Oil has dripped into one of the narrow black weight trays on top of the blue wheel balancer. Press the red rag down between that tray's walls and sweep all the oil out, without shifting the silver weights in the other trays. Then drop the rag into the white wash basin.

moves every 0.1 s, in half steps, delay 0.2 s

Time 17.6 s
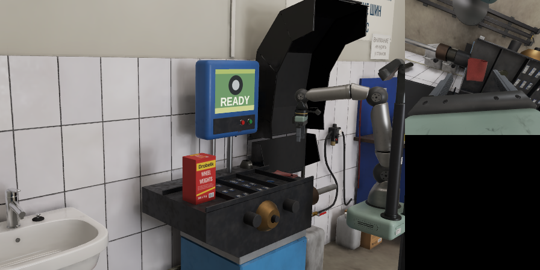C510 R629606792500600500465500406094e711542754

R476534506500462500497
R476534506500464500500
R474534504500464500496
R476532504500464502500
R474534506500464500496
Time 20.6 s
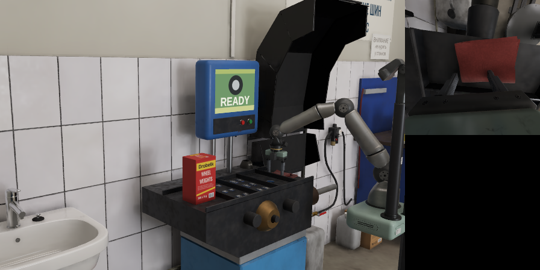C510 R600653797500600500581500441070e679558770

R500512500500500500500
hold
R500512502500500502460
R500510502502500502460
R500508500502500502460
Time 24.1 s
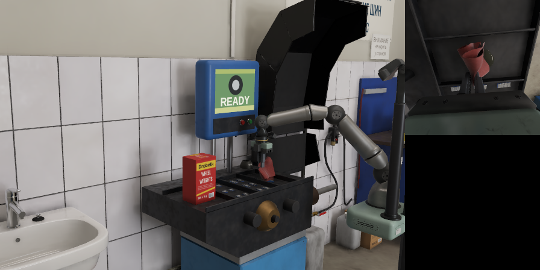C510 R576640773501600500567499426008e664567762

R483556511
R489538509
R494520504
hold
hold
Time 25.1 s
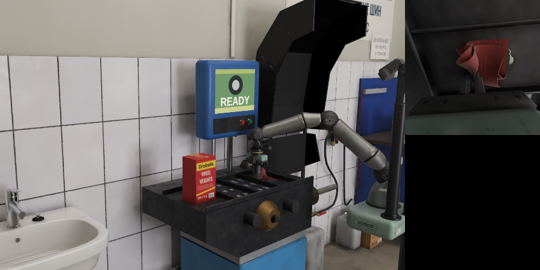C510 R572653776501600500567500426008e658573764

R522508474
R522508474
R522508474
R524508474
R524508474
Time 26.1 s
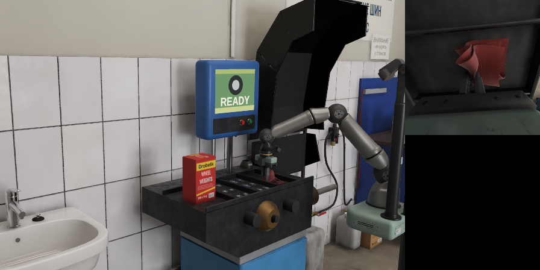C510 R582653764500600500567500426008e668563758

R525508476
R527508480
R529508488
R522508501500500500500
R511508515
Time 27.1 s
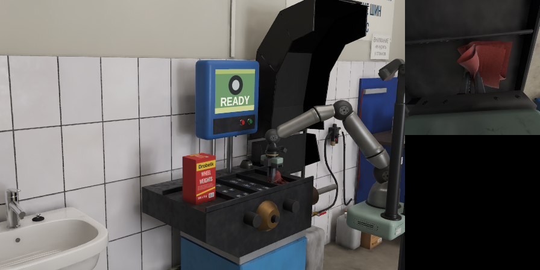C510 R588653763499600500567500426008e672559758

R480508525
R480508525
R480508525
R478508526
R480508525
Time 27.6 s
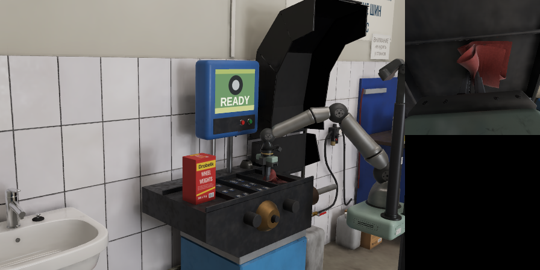C510 R582653770499600500567500426008e667564761

R477508524
R475508520
R482508507
R495508490
R507508478
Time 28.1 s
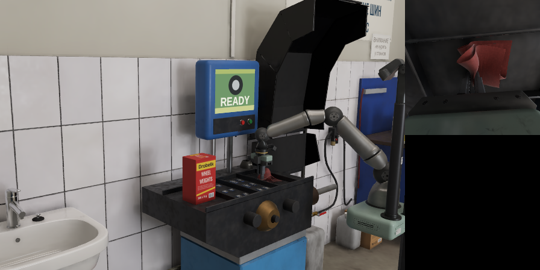C510 R577653775500600500567500426008e663568764

R514508473
R520508475
R522508474
R524508474
R524508474
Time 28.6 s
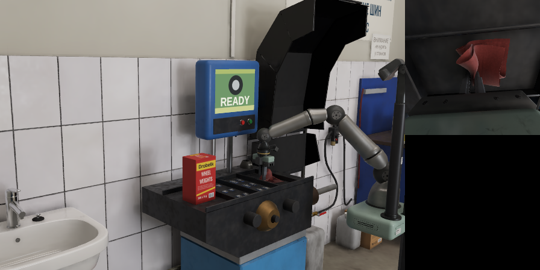C510 R580653769499600501567501425008e666565761

R522508474
R522508474
R524508474
R524508474
R522508474
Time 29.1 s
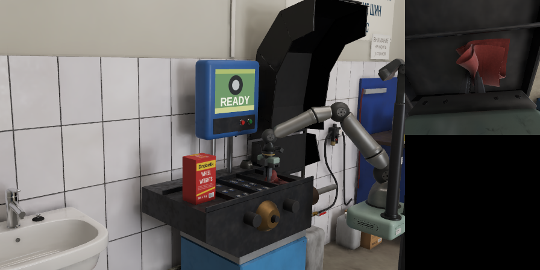C510 R585653763499600501567501425008e669562759

R522510474
R524508474
R524508472
R522508474
R521508477
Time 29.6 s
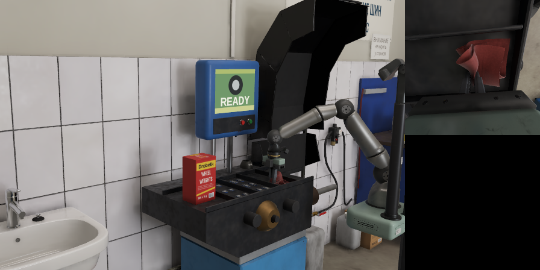C510 R591653757499600501567501425008e674558756

R517508483
R509508489
hold
hold
R504508498
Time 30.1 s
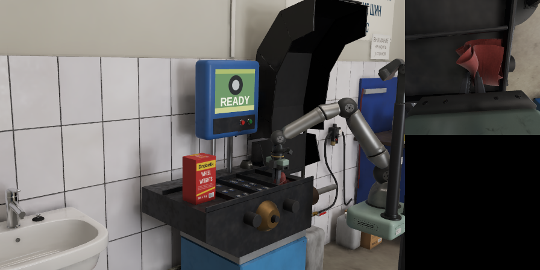C510 R594653753499600501567501425008e677556754

R504500498498502498500
R502482498498508498500
R500456498500514502500
R500430500500518504500
R498414498498522504500
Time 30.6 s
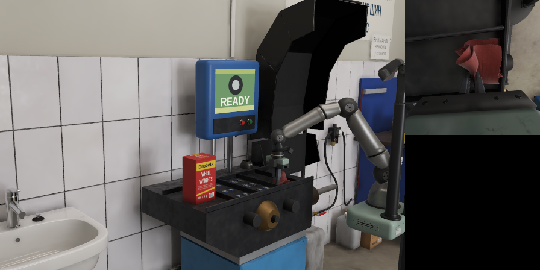C510 R594648753499600500562501422008e679555754

R496406494498526504500
R493412482498530506500
R490426471498532506500
R487446459498532506500
R484464447498532506500
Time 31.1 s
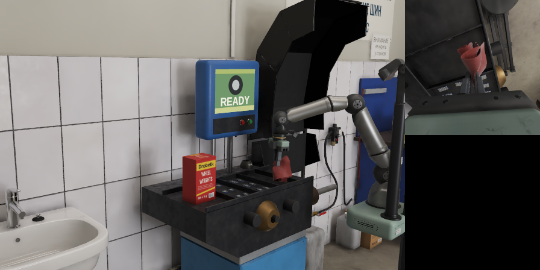C510 R593627750494600499543502410008e685551752

R482476439498534506500
R482484435498534506500
R482484435498532506500
R482484435498532506500
R482484435498532506500
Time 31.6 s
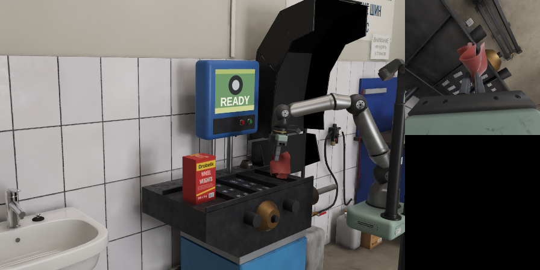C510 R588618734488599501512502401008e685551746

R482484435498532506500
R482486439498532506500
R484486443498528506500
R487488455498522504500
R490492469498516504500
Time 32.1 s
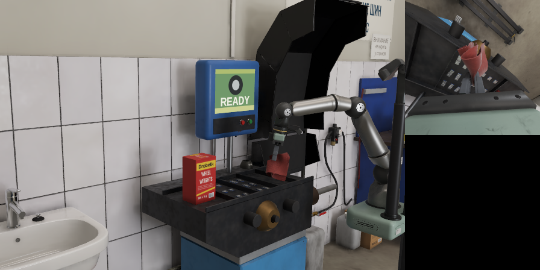C510 R583614717484599504482501402008e681553738

R495496482498510502500
R499498492
hold
hold
hold
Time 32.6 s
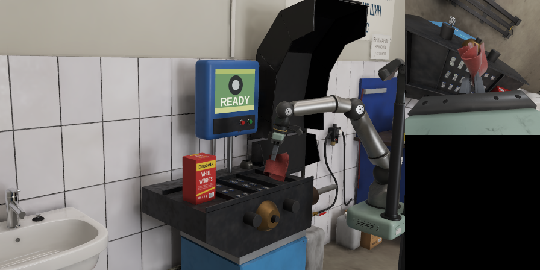C510 R582612711482598505472499404008e679555735

hold
hold
hold
hold
hold
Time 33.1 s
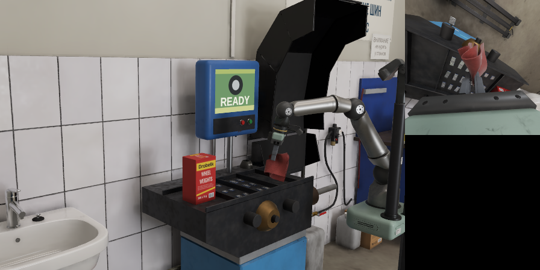C510 R582612711482598505472499404008e679555735

hold
B500502500
B500506500
B500512500
B500518500
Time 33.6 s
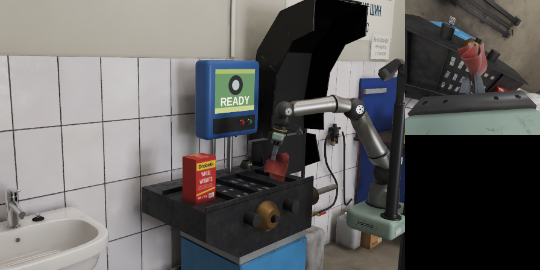C510 R581612710482598505472499404008e679555735

B500523500
B500527500
B500532500
B501537500
B501542499
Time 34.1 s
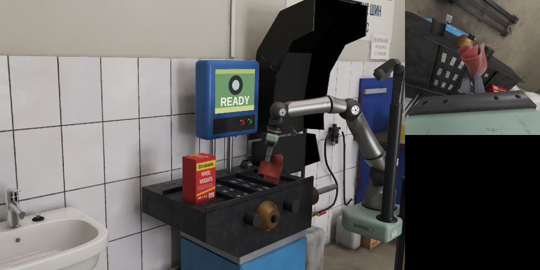C510 R573612702482598505472499404008e671555728

B500546499
B500550500
B500553500
B500557500
B500560500
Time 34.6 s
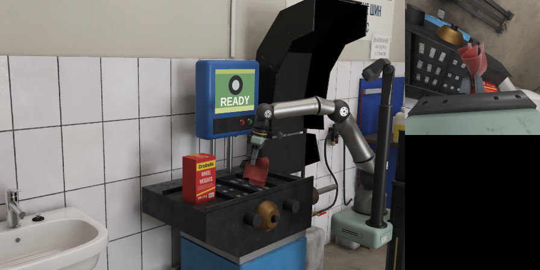C510 R554612686482598505472499404008e653555712

B501563499
B501566499
B500568500
B500570500
B500571499
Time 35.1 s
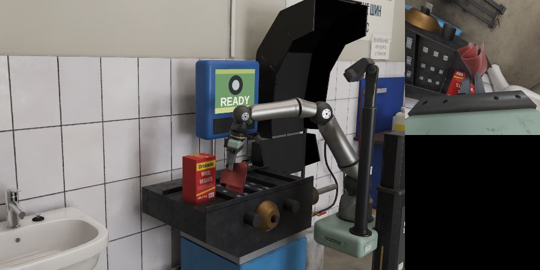C510 R525612660482598505472499404008e622555684

B500572499
B500572500
B500573500
B500573500
B500572499
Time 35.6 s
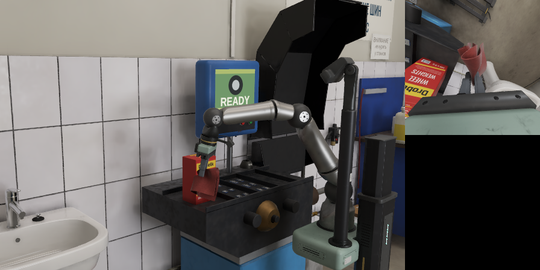C510 R498612637482598505472499404008e598555663

B500571499
B500570500
B500568500
B500566499
B500564499
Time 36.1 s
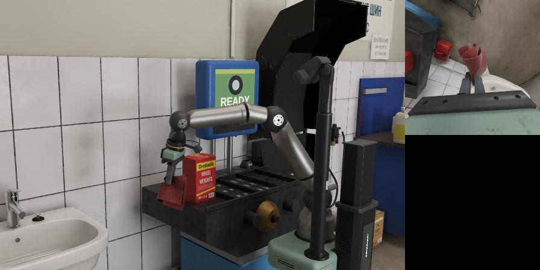C510 R468612610482598505471499404008e568555636

B500561500
B500558500
B500555500
B500551500
B500547500
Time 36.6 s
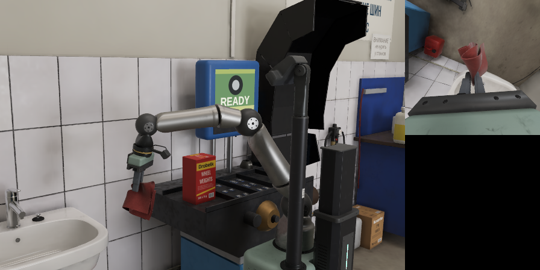C510 R442612588482598505471499404008e542555613

B500542499
B500538499
B500533500
B500528500
B500524500
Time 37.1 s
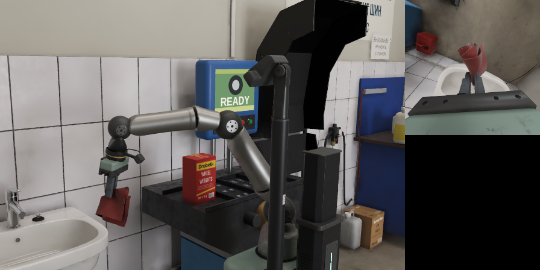C510 R423612571482598505471500404008e520555594

B500519500
hold
hold
hold
hold
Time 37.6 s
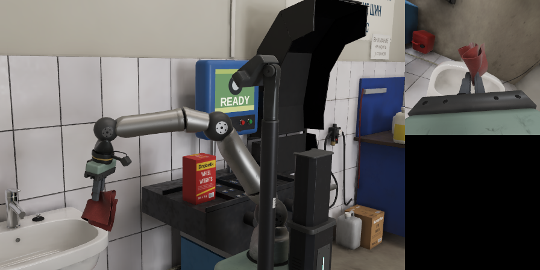C510 R417612566482598505471500404008e514555589

hold
hold
hold
hold
hold
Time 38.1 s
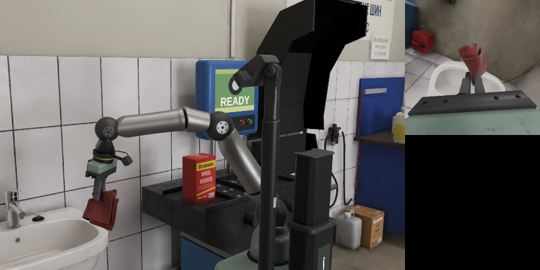C510 R417612566482598505471499404008e515555589

hold
hold
hold
hold
hold
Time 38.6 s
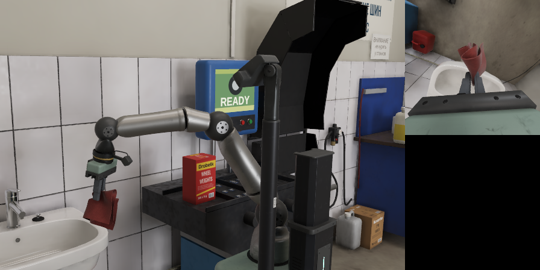C510 R417612566482598505471499404008e515555589

hold
hold
hold
hold
hold
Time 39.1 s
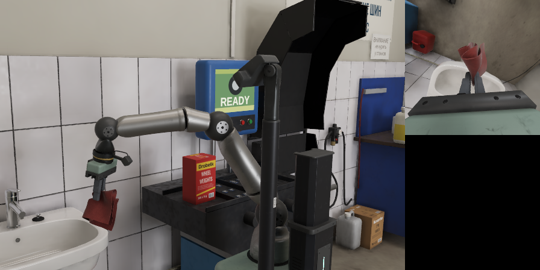C510 R417612566482598505471499404008e515555589

hold
hold
hold
R487504509500498504500
R469508520501496508500
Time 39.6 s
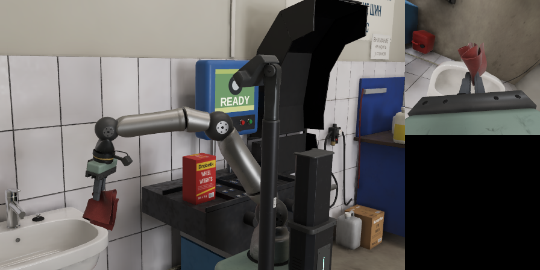C510 R417612566482598505471499404008e515555589

R448512533503494512500
R433516545503492516500
R421520551503490520500
R415520556503490522500
R413520556503488522500
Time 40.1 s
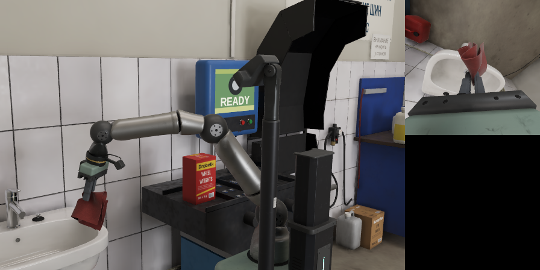C510 R402616576470595505478499402008e508559592

R413520556503488522500
R413520556503488522500
R413522556503488522500
R417530552503490522500
R423540545503490520500
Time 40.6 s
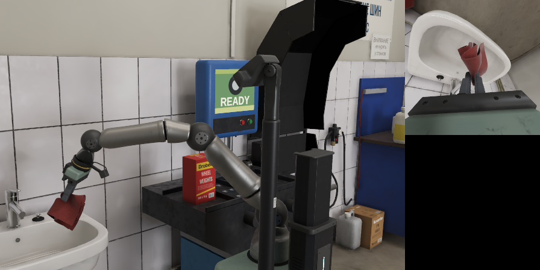C510 R378622592451587504490499401008e497568598

R432554537501492516500
R444566530501494512500
R457574519501496508500
R469580510500498504500
R476582506
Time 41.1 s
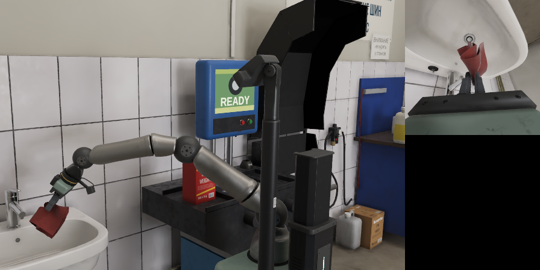C510 R362635601441581502496500400008e488578603

R482582501500500502500
R486580499
R488574499
R490556501
R492538501
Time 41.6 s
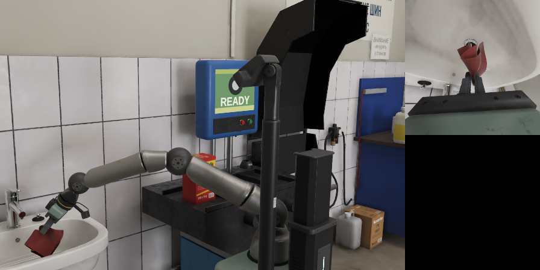C510 R356658602439580502497500400008e481589604

R496520500
hold
hold
hold
R502500500500500500540
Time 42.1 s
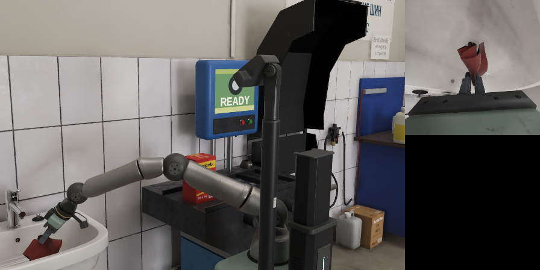C510 R355665602439579502497500400008e478595604

R502500500500500500540
R500500500500500500540
R498500500500500500525
hold
hold
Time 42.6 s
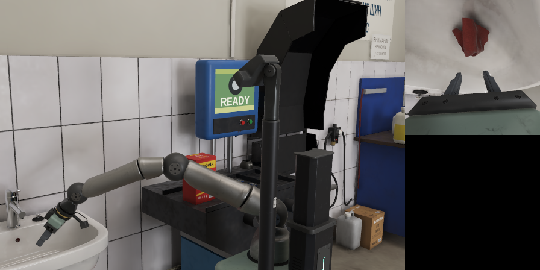C510 R355665602439579502497500400064e478594604

R502498500500500500507
R506484500
R510466501500500500513
R516444501
R524430500500500500511
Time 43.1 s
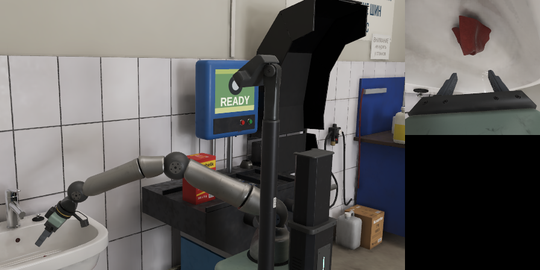C510 R356661602439579502497500400086e479592604

R538420498
R552420499500500498507
R562424498
R568432498500500500504
R566440498
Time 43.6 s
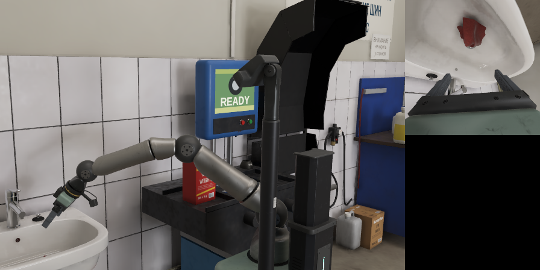C510 R366643602439580502497500400104e488578604

R558448500
R542462499
R530474498
R514488499
hold
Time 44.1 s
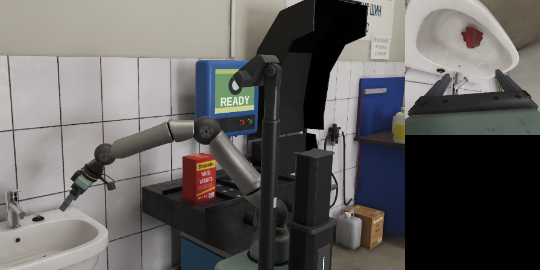C510 R381628601439579502497500400108e504561604

hold
hold
R500500500
hold
hold
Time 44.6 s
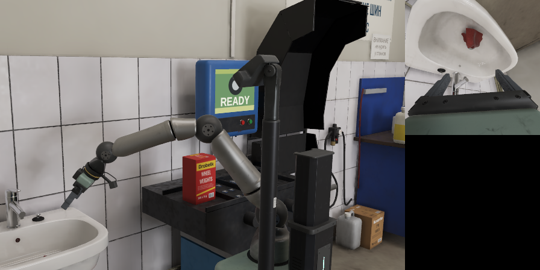C510 R382627601439579502497500400108e506560604

hold
hold
hold
hold
hold
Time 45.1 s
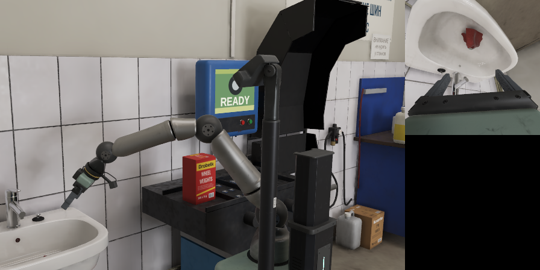C510 R382627601439579502497500400108e506560604

hold
hold
hold
hold
hold
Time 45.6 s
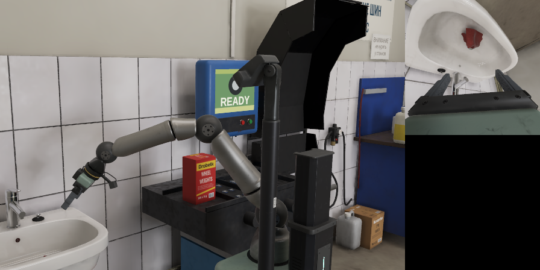C510 R382627601439579502497500400108e506560604

done
